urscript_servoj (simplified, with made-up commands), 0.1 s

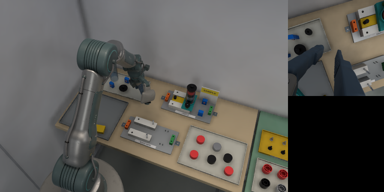R joints -13 37 106 -16 28 -131, 599 100 106, 19 -9 -98, -39 -92 1, 36. Torso joints 249. Base. Camera -148 -421 1261, 50 35 -79, 55 -84 -2
servoj([-0.2303, 0.6453, 1.8489, -0.2747, 0.4967, -2.2794])
rq_move(152)
set_torso([0.249])
set_base([0.000, 0.000, 0.0000])

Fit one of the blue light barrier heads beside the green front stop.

servoj([-0.3009, 0.7168, 1.7138, -0.2092, 0.5303, -2.4789])
set_base([0.000, 0.000, 0.0001])
